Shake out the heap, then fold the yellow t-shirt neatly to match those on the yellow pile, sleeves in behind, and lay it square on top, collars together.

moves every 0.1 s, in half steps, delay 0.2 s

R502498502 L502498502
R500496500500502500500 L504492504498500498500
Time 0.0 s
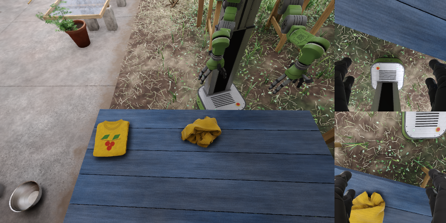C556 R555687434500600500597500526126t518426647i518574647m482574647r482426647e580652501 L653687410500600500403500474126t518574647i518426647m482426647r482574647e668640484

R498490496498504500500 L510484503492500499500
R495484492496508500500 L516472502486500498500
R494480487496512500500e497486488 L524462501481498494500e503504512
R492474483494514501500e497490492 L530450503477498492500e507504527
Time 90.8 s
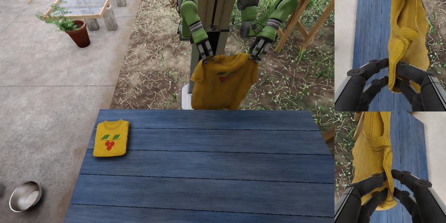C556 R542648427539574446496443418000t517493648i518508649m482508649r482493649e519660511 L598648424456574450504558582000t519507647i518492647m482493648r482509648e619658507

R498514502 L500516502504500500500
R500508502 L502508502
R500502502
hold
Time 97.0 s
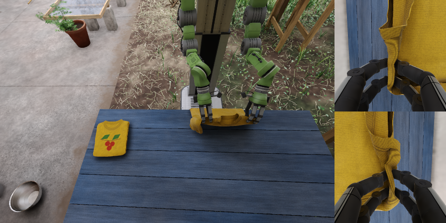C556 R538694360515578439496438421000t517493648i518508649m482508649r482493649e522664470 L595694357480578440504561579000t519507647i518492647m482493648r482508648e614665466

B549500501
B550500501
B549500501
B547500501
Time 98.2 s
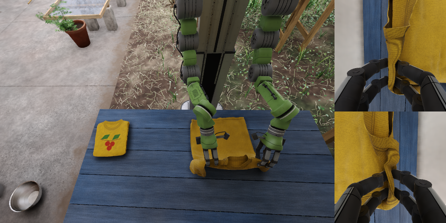C556 R537694307515578439497439421000t517493648i518508649m482508649r482493649e520664421 L594694305480578441503561579000t519507647i518492647m482493648r482508648e612665418

hold
hold
hold
hold
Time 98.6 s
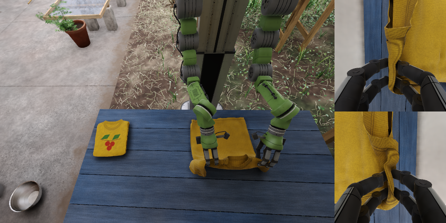C556 R537694308515578439497438421000t517493648i518508649m482508649r482493649e520664421 L594694306480578440503562579000t519507647i518492647m482493648r482508648e612665418

hold
hold
hold
hold
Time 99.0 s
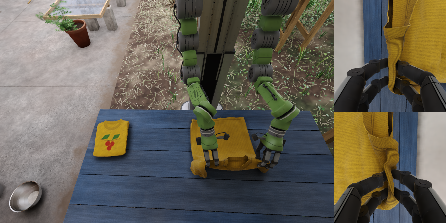C556 R537694307515578439497439421000t517493648i518508649m482508649r482493649e520664421 L594694305480578440503561579000t519507647i518492647m482493648r482508648e612665417

hold
hold
hold
hold
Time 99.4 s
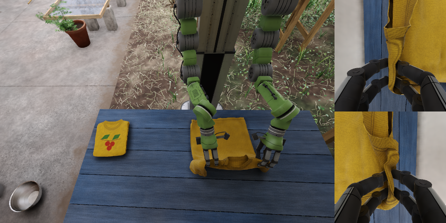C556 R537694308515578439497439421000t517493648i518508649m482508649r482493649e520664421 L594694305480578440503561579000t519507647i518492647m482493648r482508648e612665417

hold
hold
hold
hold
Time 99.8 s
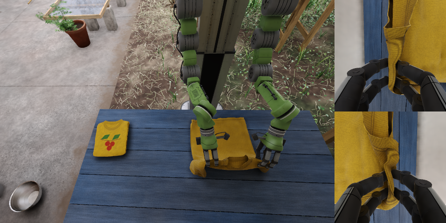C556 R537694308515578439497439421000t517493648i518508649m482508649r482493649e520664421 L594694305480578440503561579000t519507647i518492647m482493648r482508648e612665417

hold
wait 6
R500498504 L501498506 B501500500
R499498510 L501498510 B504500500
R500498516 L500500514 B506500500
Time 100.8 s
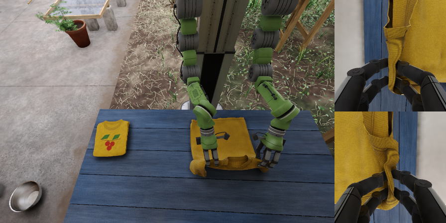C556 R537694308515578439497439421000t517493648i518508649m482508649r482493649e520664421 L594694305480578440503561579000t519507647i518492647m482493648r482508648e612665418

R500500518 L500500518 B509500500
R502500520 L500500522 B511500500
R501498524 L501498524 B513500500
R501500528 L501500528 B513500500
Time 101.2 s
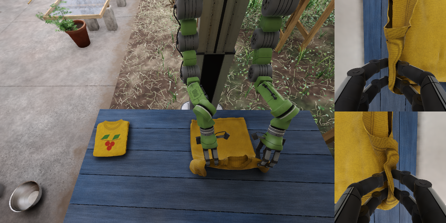C556 R537694308515578439497439421000t517493648i518508649m482508649r482493649e519666420 L594694306480578440503561579000t519507647i518492647m482493648r482508648e612666417

R502498532 L502498532 B514500500
R502498534 L502498532 B515500500
R500498532 L502498532 B515500500
R499500528 L501500530 B514500500
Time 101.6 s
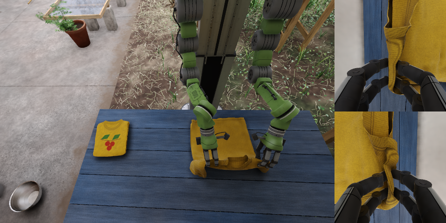C556 R537694308515578439497438421000t517493648i518508649m482508649r482493649e519668420 L594694306480578440503561579000t519507647i518492647m482493648r482508648e612668417

R501500526 L501498528 B513500500
R501498526 L501498526 B512500500
R500496522 L500498522 B511500500
R502498520 L500498518 B508500500
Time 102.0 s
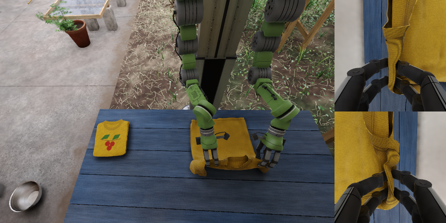C556 R537694308515578439497439421000t517493648i518508649m482508649r482493649e518669419 L594694305480578440503561579000t519507647i518492647m482493648r482508648e612669416

R502498514 L500498514 B506500500
hold
hold
R500498504
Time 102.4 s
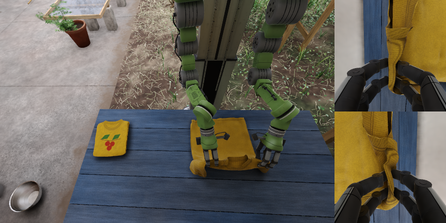C556 R537694307515578439497439421000t517493648i518508649m482508649r482493649e518670419 L594694305480578440503561579000t519507647i518492647m482493648r482508648e612670416

hold
L500500502
hold
hold
